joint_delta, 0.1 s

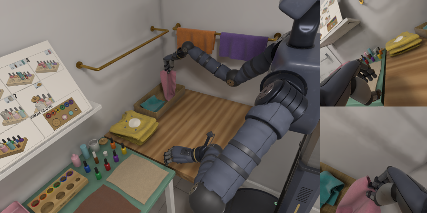R joints 41 13 1 78 8 -71 8, 716 -327 214, 20 3 -98, 96 -20 19, 0, tips 21 36 125, 25 50 126, 3 44 124, -12 47 122, -28 49 109. L joints 35 56 -95 123 -32 -77 117, 426 207 63, 45 -7 -89, -88 -23 -42, 32, tips 15 -24 124, 21 -70 126, 4 -70 125, -13 -71 122, -28 -73 109. Torso joints 780. Base. Camera 95 819 858, 43 -70 -58, -88 -47 -8

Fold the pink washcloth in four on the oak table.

R507498500468501529496500t497522491i495486494m501496498r500501500l500501500 Lt500501501i500500500m500500500r500500500l500500500 B500500500
